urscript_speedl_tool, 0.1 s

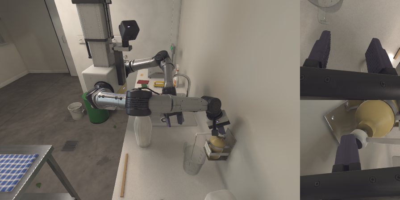R 359 515 497, 52 84 -11, -82 54 18, 0. L 135 553 590, 16 85 -51, -95 0 -30, 60. Base. Camera 831, 0 55 83, 100 1 0

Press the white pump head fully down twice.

speedl(in_tool([0.002, 0.021, 0.027, 0.00, 0.00, 0.00]), a=5) # right
rq_move(252) # right
speedl(in_tool([0.000, 0.000, 0.000, 0.00, 0.00, 0.00]), a=5) # left
rq_move(93) # left
set_base([0.000, 0.000, 0.00])
